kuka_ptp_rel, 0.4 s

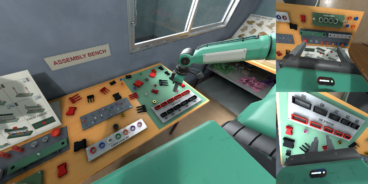R joints -28 111 13 120 98 -66 -1, 446 -442 102, -1 0 -100, -59 80 1, 28. L joints 101 82 -74 127 -71 111 -132, 386 400 286, -1 0 -100, 0 100 0, 110. Torso joints 559. Base. Camera 125 -33 570, 61 -28 -74, -42 -91 0

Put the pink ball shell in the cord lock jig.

R: PTP_REL {A1 -4.41, A2 -0.37, A3 0.80, A4 -4.98, A5 -0.32, A6 1.91, A7 -13.30}
